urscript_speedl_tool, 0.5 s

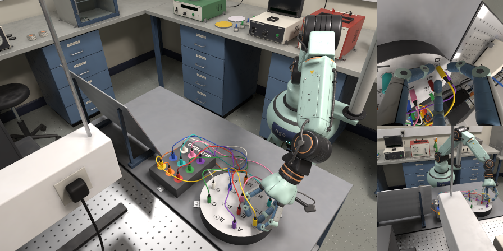R 161 696 433, -51 80 -30, -68 -59 -43, 31, tips 0 -22 146, 23 10 142, -23 8 142. Base. Camera 766, -3 63 78, 100 4 0

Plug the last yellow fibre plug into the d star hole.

speedl(in_tool([0.000, 0.011, 0.002, 0.56, 0.02, 0.01]), a=5)
rq_move(195)
set_thumb([0.000, 0.010, -0.004])
set_index([-0.004, 0.006, 0.008])
set_middle([0.003, 0.009, 0.008])
set_base([0.000, 0.000, 0.000])
